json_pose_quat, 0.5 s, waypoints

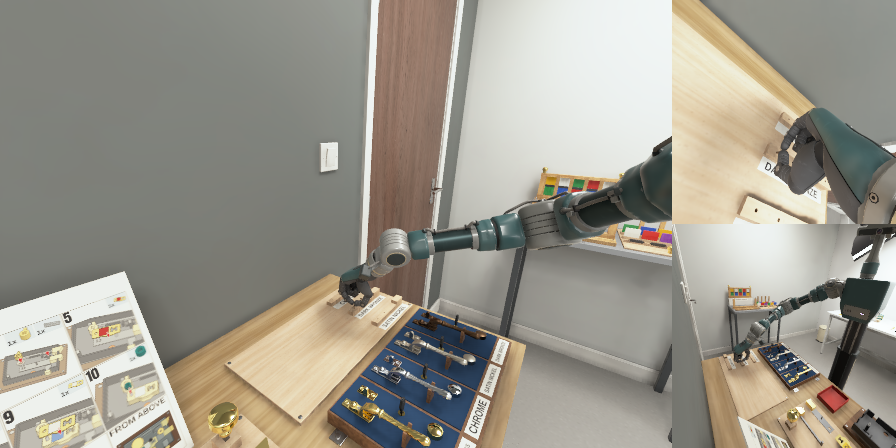R 601 -355 19, 0 -5 -100, 99 -15 0, 0, tips 17 36 106, 19 52 108, 7 44 73, -10 40 65, -21 39 58. Base. Camera 302 313 484, 45 -84 -30, -88 -48 1
{"arm": {"position": [0.601, -0.355, 0.019], "rotation": [0.018, 0.759, 0.651, -0.017], "gripper": 0.000, "thumb": [0.017, 0.036, 0.106], "index": [0.019, 0.052, 0.108], "middle": [0.007, 0.044, 0.073], "ring": [-0.010, 0.040, 0.065], "little": [-0.021, 0.039, 0.058]}, "base": [0.000, 0.000, 0.000]}

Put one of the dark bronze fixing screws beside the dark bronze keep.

{"arm": {"position": [0.602, -0.355, 0.025], "thumb": [0.017, 0.039, 0.105], "index": [0.019, 0.049, 0.107], "middle": [0.007, 0.044, 0.069], "ring": [-0.010, 0.041, 0.061], "little": [-0.021, 0.040, 0.055]}}
